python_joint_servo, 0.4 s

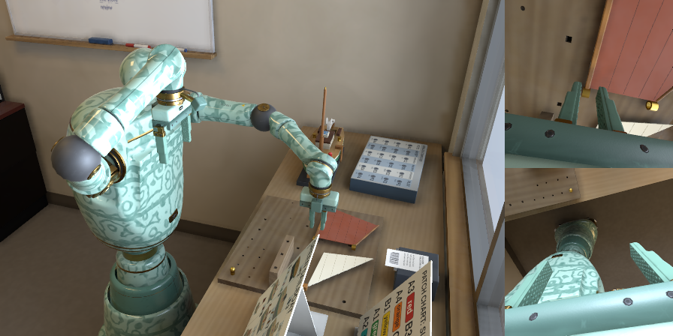R joints 148 47 -86 112 -97 144 -160, 303 -199 1278, 0 0 -100, 0 -100 0, 110. L joints 99 7 -107 51 -106 92 104, 617 87 912, 0 0 -100, 100 -1 0, 22. Torso joints 305. Base. Camera 813 -1087 1800, -29 82 -50, 95 33 -1
right.servo_j([2.591, 0.816, -1.508, 1.962, -1.695, 2.505, -2.797])
right.gripper.move(0.110)
left.servo_j([1.731, 0.128, -1.872, 0.882, -1.845, 1.604, 1.813])
left.gripper.move(0.022)
torso.move(0.305)
base.move(0.000, 0.000, 0.000)

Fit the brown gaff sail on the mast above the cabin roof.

left.servo_j([1.712, 0.120, -1.873, 0.863, -1.847, 1.590, 1.812])
